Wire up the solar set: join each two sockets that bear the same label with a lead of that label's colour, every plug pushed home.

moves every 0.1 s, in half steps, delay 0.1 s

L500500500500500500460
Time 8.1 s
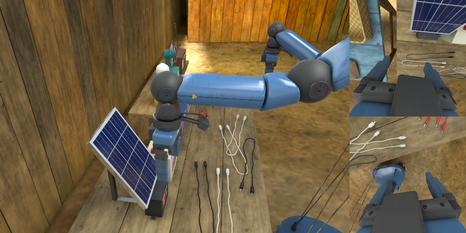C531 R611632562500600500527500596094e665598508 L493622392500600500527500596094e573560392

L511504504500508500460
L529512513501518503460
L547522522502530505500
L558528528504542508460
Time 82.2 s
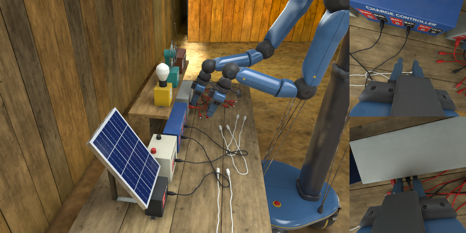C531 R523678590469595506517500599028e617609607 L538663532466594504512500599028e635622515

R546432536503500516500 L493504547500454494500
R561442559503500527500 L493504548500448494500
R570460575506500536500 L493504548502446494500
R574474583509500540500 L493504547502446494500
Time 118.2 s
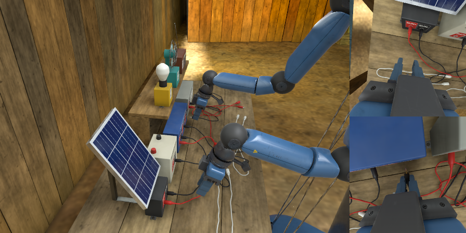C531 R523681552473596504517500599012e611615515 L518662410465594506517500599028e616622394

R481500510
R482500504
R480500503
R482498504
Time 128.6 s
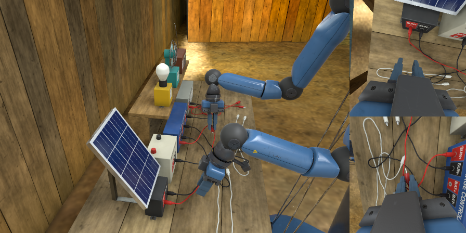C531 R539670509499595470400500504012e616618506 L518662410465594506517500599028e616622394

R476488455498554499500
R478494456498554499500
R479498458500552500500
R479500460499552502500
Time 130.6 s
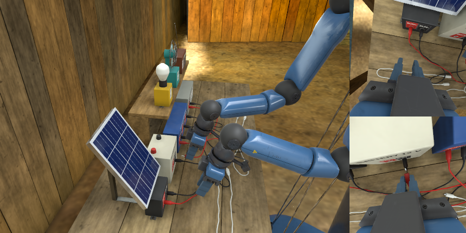C531 R511675466470595505517500599012e605613487 L518662410465594506517500599028e616622394

R500498500
hold
hold
R494510483
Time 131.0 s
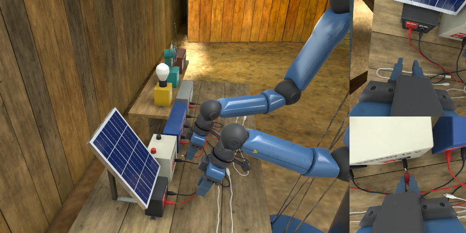C531 R511675466470595505517500599012e605613487 L518662410465594506517500599028e616622394

R487520467
R481524459
R480524456
R477516470
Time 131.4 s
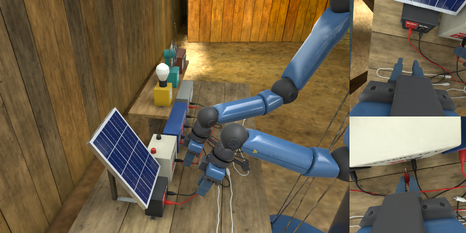C531 R508679459470595505517500599012e601610483 L518662410465594506517500599028e616622394

R477508487
R479502499
R482500504
R482498504
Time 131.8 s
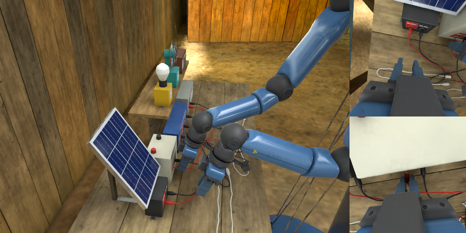C531 R503681456470595505517500599012e594605480 L518662410465594506517500599028e616622394

R482498504
R484498503
hold
hold
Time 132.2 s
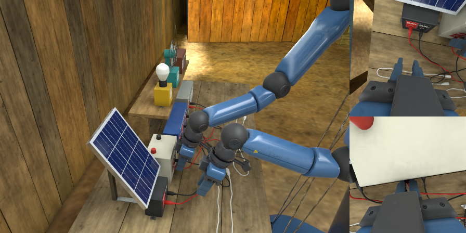C531 R501681457471596505517500599012e590603480 L518662410465594506517500599028e616622394

R482496502
R473494505
R466492506
R464492506
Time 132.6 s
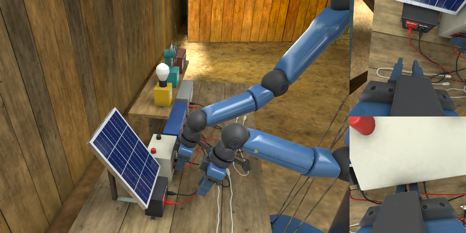C531 R500681457472596505517500599012e588601479 L518662410465594506517500599028e616622394

R464492506
R471494504
R487496501
R503498499
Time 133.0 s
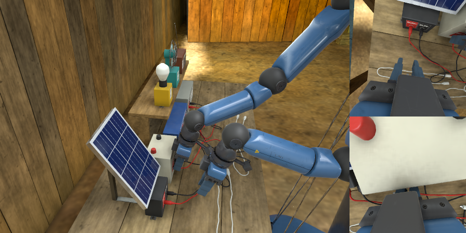C531 R499681457473596505517500599012e585598479 L518662409465594506517500599028e616622394

R507498498 L497502501
hold
hold
hold
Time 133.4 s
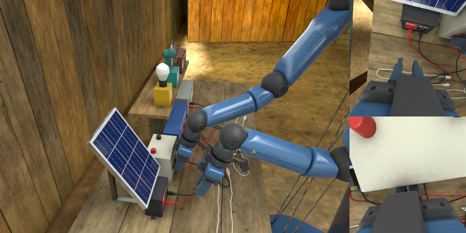C531 R499681457470595505517500599012e589602480 L517662410466594506517500599028e615622394

R503498499 B500500500
hold
hold
hold
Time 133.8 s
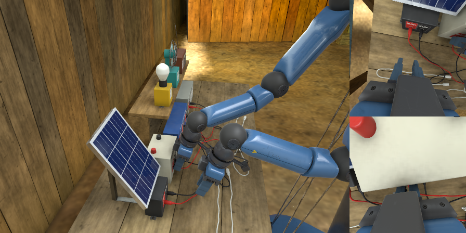C531 R499681457470595505517500599012e589602480 L517662410465594506517500599028e615622394

hold
hold
hold
hold
R502498501500500500516
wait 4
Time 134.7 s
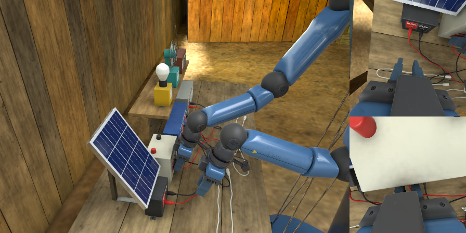C531 R499681457470595505517500599026e589602480 L517662410465594506517500599028e615622394

R504484500
R511458498
R525440520500506500500
R541436556500516500500
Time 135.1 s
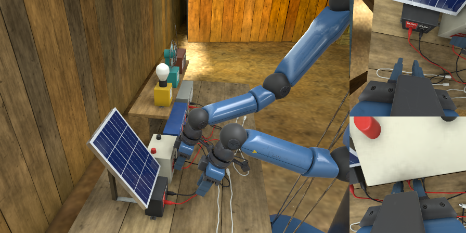C531 R500676457470595505517500599028e592604480 L517662410465594506517500599028e615622394

R551452587500526500500
R554476607499534497500
R553492617499540497500
R552500619501544498500
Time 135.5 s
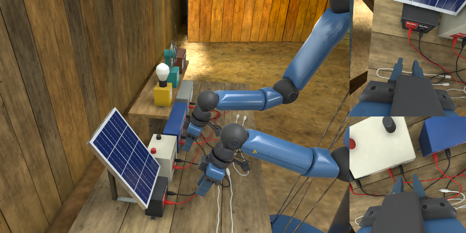C531 R511666474472595510534501594028e604613489 L518662410465594506517500599028e615622394

R554504618501548498500
R554504618499550497500
R555502616499550497500
R555502616501552498500
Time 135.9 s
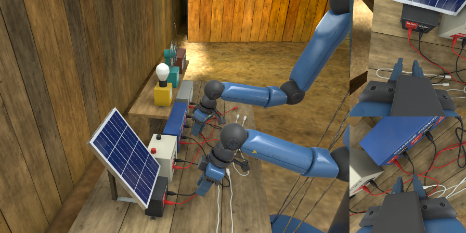C531 R522666500478596518565501576028e615618496 L517662410465594506517500599028e615622394

R555502616501554498500
R554502618499554497500
R553502616499552497500
R554502614501550498500
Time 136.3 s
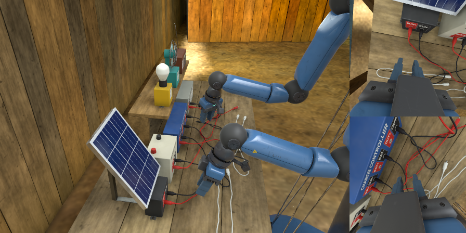C531 R534667526488596524590501544028e620620502 L518662410465594506517500599028e615622394

R556504614500548500500
R554504614498546499500
R555506612498544499500
R553512611500540500500
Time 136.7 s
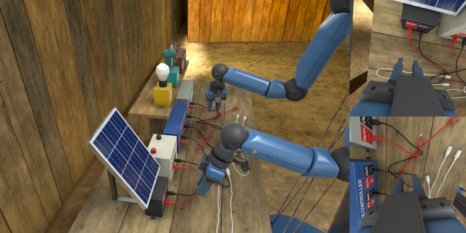C531 R546668552498597525600500508028e622620508 L518662410465594506517500599028e615622394

R544526595501534498500
R530544569501524498500
R518544539500514500500
R508530514
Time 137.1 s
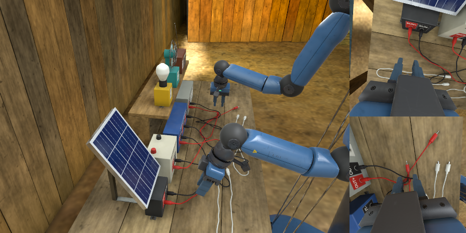C531 R556674573505597524598500482028e620618515 L518662410465594506517500599028e615622394

R502516501502502501500
hold
hold
hold
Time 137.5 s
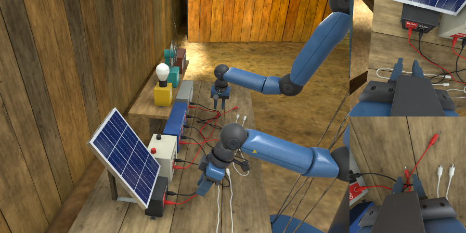C531 R557678574505597524598500479028e620618515 L517662410465594506517500599028e615622394

hold
R500514517500498500490
R501528532498496499500
R503538533498496499500
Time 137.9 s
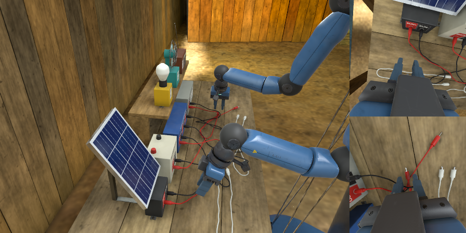C531 R557680577505597524598500480027e620618516 L518662410465594506517500599028e615622394

R502542529500496500500
R503536516
R500524504
R501512498
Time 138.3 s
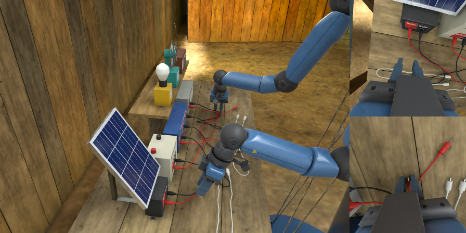C531 R557689582505597523598499482018e617616520 L517662410465594506517500599028e615622394

R500502496
R499498487
R496498477
R493500472
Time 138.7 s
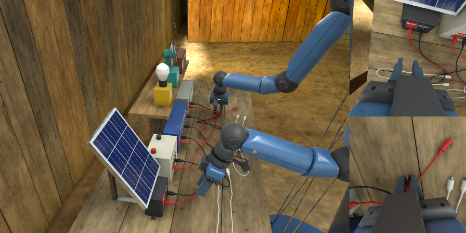C531 R557690580505597524598500482018e617616519 L517662410465594506517500599028e615622394

R495500473
R497500484
hold
R500500500
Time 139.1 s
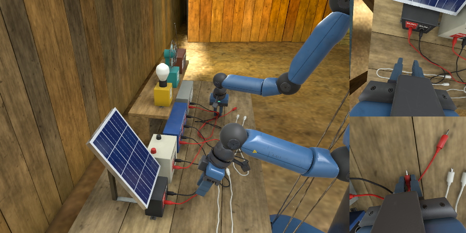C531 R556690575505597524598500482018e618617517 L518662410465594506517500599028e615622394

R500500500500500500482
hold
hold
hold
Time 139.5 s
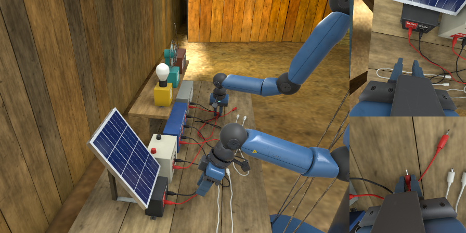C531 R556690575505597524598500482018e618617517 L517662410465594506517500599028e615622394

hold
hold
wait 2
R501500498500500500510
R501500498500500500506
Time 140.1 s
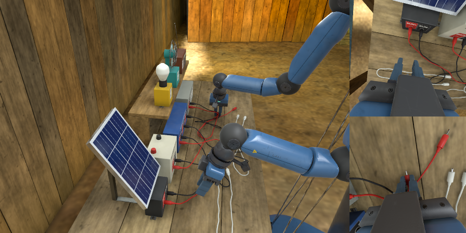C531 R556690575505597524598500482012e618617517 L517662410465594506517500599028e615622394

hold
hold
hold
hold
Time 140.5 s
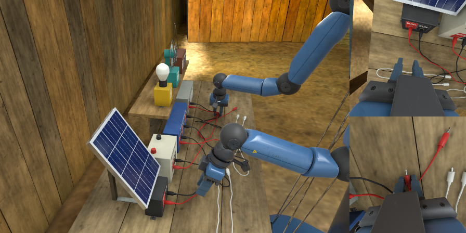C531 R556690575505597524598500482018e618617517 L517662410465594506517500599028e615622394

hold
R499498497
R500498496499500502482
hold
R501500498500500500500
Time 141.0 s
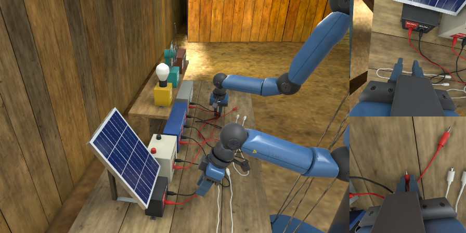C531 R556690575504597524598500482013e618617516 L517662410465594506517500599028e615622394

hold
hold
hold
R500478500500496500500
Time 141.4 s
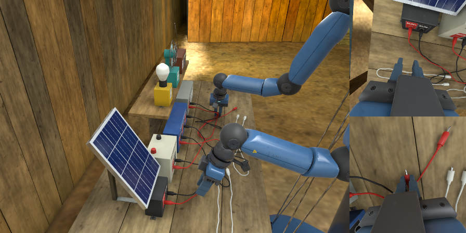C531 R556690574504597524598500482012e618617516 L518662410465594506517500599028e615622394

R500456500500488500500
R498446499500470500500
R494446498500456500500
R491452495500450500500
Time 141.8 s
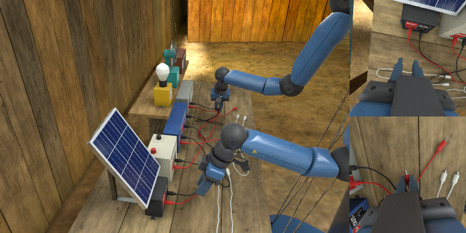C531 R556680574500597524600500499012e621618515 L517662410465594506517500599028e615622394

R487458489500446500500
R483466483501446498500
R479472477501446498500
R476480474500446500500
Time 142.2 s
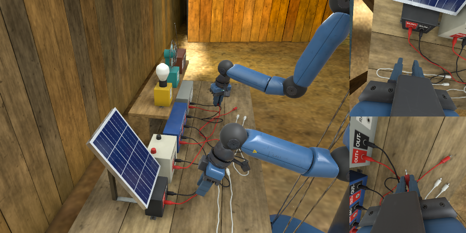C531 R552671571491597522592500539012e623619513 L517662410465594506517500599028e615622394

R474486471500446500500
R473494469500446500500
R472500466498446499500
R472504466498448499500
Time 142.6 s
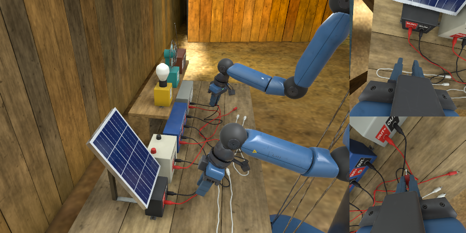C531 R546669565483597517568499573012e624620512 L517662410465594506517500599028e615622394

R470506465499448502500
R464508463499446502500
R461510462498448499500
R457514467498460499500
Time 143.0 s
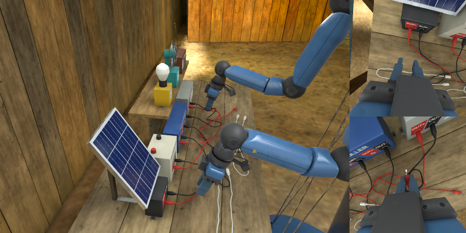C531 R539671557477597509533500594012e622619512 L517662410465594506517500599028e615622394

R454518474500474500500
R462516486500488500500
R478510496
R492504499
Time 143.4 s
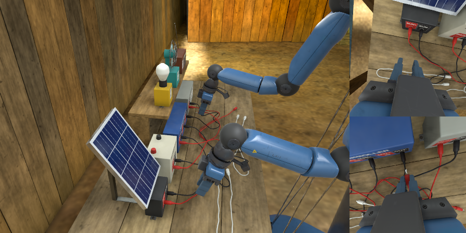C531 R530675553477597505517499599012e616617513 L517662410465594506517500599028e615622394

R498500499
hold
hold
hold
R487510484499500504500
